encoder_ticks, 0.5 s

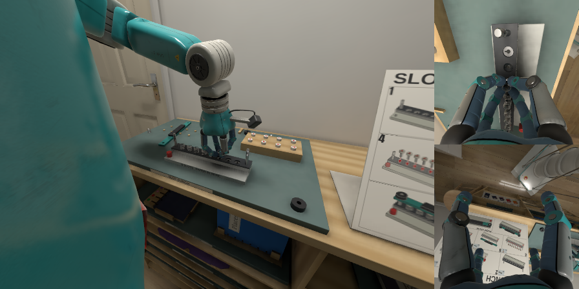R joints 127 60 -104 112 -54 75 155, 383 -168 317, 0 0 -100, 0 100 0, 126, tips 0 -73 123, 72 0 123, 0 72 123, -72 0 123. L joints 49 84 -69 137 -118 75 -36, 330 348 66, 17 9 -98, -26 -96 -13, 10, tips 0 11 122, 11 0 122, 0 -12 122, -12 0 122. Torso joints 487. Base. Head 55 28. Camera 129 75 269, 51 72 -47, 82 -57 0
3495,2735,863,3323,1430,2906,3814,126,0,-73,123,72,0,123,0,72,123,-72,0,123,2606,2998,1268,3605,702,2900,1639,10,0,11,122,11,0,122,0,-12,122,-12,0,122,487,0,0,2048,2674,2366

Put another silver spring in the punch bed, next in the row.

3495,2735,863,3323,1430,2906,3814,126,0,-73,123,72,0,123,0,72,123,-72,0,123,2600,2997,1267,3591,719,2885,1627,0,0,6,119,3,1,118,0,-4,118,-4,1,118,487,0,0,2048,2672,2366
